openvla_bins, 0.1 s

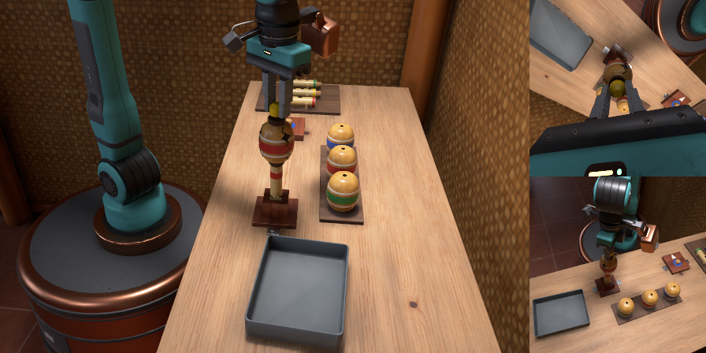R 23 -124 837, 0 83 56, -68 -41 61, 27. Camera 616, 0 -83 -56

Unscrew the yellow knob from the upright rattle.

128 128 127 128 92 103 0
